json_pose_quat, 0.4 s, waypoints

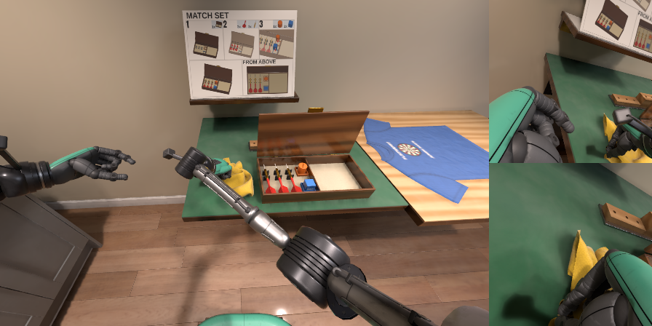R 543 98 15, 1 2 -100, 89 -45 0, 0, tips 15 33 124, 18 46 124, 6 43 70, -9 40 62, -21 40 56. L 452 310 178, 8 -87 -49, -99 -10 1, 24, tips 15 -19 125, 15 -74 125, 6 -43 74, -10 -41 66, -22 -39 59. Base. Head 0 39. Camera 126 0 511, 72 -1 -69, -1 -100 0
{"right": {"position": [0.543, 0.098, 0.015], "rotation": [0.003, -0.852, -0.524, -0.010], "gripper": 0.000, "thumb": [0.015, 0.033, 0.124], "index": [0.018, 0.046, 0.124], "middle": [0.006, 0.043, 0.070], "ring": [-0.009, 0.040, 0.062], "little": [-0.021, 0.040, 0.056]}, "left": {"position": [0.452, 0.310, 0.178], "rotation": [0.339, 0.643, -0.578, 0.371], "gripper": 0.024, "thumb": [0.015, -0.019, 0.125], "index": [0.015, -0.074, 0.125], "middle": [0.006, -0.043, 0.074], "ring": [-0.010, -0.041, 0.066], "little": [-0.022, -0.039, 0.059]}, "base": [0.000, 0.000, 0.000], "head": [-0.006, 0.674]}

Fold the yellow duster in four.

{"right": {"position": [0.543, 0.097, 0.020], "rotation": [0.003, -0.851, -0.525, -0.010], "thumb": [0.017, 0.057, 0.116], "index": [0.021, 0.027, 0.114], "middle": [0.006, 0.043, 0.065], "ring": [-0.010, 0.040, 0.058], "little": [-0.021, 0.040, 0.053]}, "left": {"position": [0.453, 0.309, 0.178], "gripper": 0.025}}
